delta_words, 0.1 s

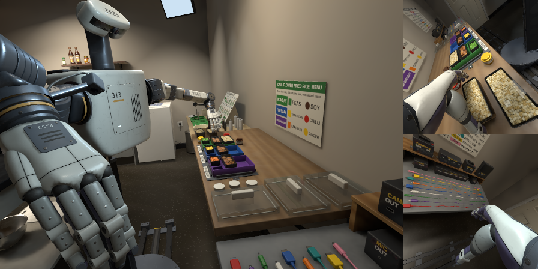R -141 170 214, 0 100 0, 83 0 -55, 96, tips 15 -12 123, 21 106 124, 4 106 125, -13 107 122, -28 104 102. L 41 353 1370, 0 100 -2, -18 2 98, 96, tips 15 21 118, 21 -115 119, 3 -116 120, -13 -116 116, -28 -113 96. Base. Camera 400, -2 27 96, 100 7 0

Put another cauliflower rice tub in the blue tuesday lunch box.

R right 0 L right 1 down 6 near 1 tipaway 0 close 1t500500500m500500500r500500500l500499501 B500500500
